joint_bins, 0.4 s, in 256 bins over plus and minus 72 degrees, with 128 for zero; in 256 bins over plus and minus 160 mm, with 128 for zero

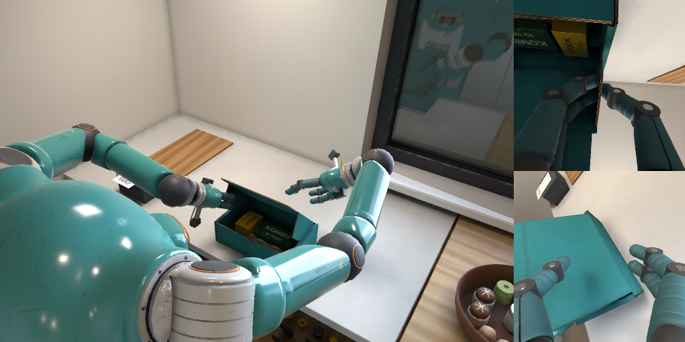R joints 69 23 -12 45 80 -93 55, 603 -74 150, -7 76 -65, 77 -37 -52, 75, tips 0 -47 145, 12 45 146, -12 46 147. L joints 70 47 -76 127 15 -92 6, 490 99 131, 79 1 -61, -2 100 -1, 0, tips 0 8 145, 12 -6 147, -12 -7 146. Torso joints 475. Base. Camera -226 -480 847, 69 46 -56, 56 -83 1

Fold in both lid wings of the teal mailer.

121 117 132 129 128 143 145 154 128 128 128 128 128 128 128 128 128 128 128 128 128 128 128 128 0 128 128 128 128 128 128 128 128 128 128 128 128 128
